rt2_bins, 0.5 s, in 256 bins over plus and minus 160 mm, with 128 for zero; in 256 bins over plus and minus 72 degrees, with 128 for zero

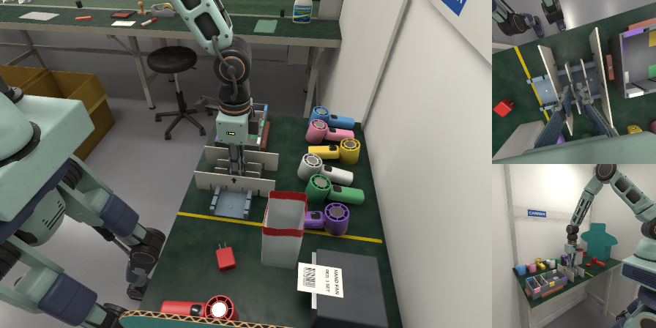R 441 173 856, 0 -2 -100, -1 100 -2, 14. Base. Camera 555 -301 1362, -14 70 -71, 98 18 -1

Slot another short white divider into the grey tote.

0 128 128 134 128 128 128 255 128 128 128
